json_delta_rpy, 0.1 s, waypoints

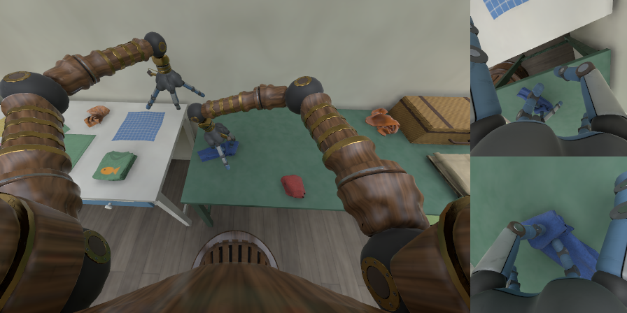R 645 51 837, 5 -41 -91, -9 91 -41, 25, tips 0 -22 179, 138 0 163, 0 23 178, -138 0 164. L 827 323 988, 0 0 -100, 94 35 0, 36, tips 0 28 179, 146 0 157, 0 -28 179, -146 0 157. Base. Head 0 56. Camera 110 3 1545, 55 0 -83, 1 -100 0

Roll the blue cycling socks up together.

{"right": {"position": {"x": -2.0, "y": 4.0, "z": 0.0}, "rotation": {"roll": 5.9, "pitch": 0.6, "yaw": 0.0}, "grip": 0.17, "thumb": {"thumb_x": 0.0, "thumb_y": -5.9, "thumb_z": 0.1}, "index": {"index_x": 8.0, "index_y": 0.0, "index_z": -6.0}, "middle": {"middle_x": 0.1, "middle_y": 1.9, "middle_z": 0.3}, "ring": {"ring_x": -8.1, "ring_y": 0.0, "ring_z": -6.3}}, "left": {"position": {"x": 0.2, "y": 0.0, "z": -0.1}, "rotation": {"roll": 0.3, "pitch": 0.0, "yaw": 0.3}, "thumb": {"thumb_x": 0.0, "thumb_y": -0.1, "thumb_z": 0.0}, "index": {"index_x": -0.5, "index_y": 0.0, "index_z": -0.2}, "middle": {"middle_x": 0.0, "middle_y": -0.1, "middle_z": 0.0}, "ring": {"ring_x": -0.2, "ring_y": 0.0, "ring_z": 0.3}}, "base": {"forward": -0.3, "left": -0.6, "turn_left": 0.0}, "head": {"pan": 0.2, "tilt": 0.0}}
